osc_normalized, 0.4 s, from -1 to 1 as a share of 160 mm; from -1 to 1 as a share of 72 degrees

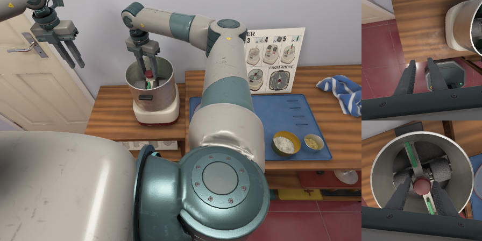R 676 -22 175, 0 0 -100, -44 -90 0, 53. L 623 247 286, 0 0 -100, 0 -100 0, 29. Base. Camera 26 -210 767, 55 6 -83, 1 -100 -6

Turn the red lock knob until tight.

[-0.001, 0.003, -0.004, 0.001, -0.002, 0.006, 0.18, 0.000, 0.000, 0.000, 0.000, 0.000, 0.000, 0.55, 0.000, 0.000, 0.000]
